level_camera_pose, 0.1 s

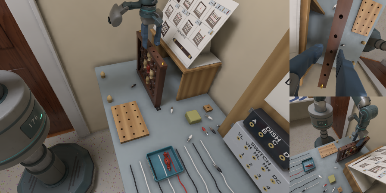R 22 405 690, -1 100 -1, -94 -1 -34, 42. Camera 690, 3 74 67, 100 -4 0
R505601422499600499406499466042

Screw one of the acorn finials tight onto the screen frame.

R501596424500600499406499466042
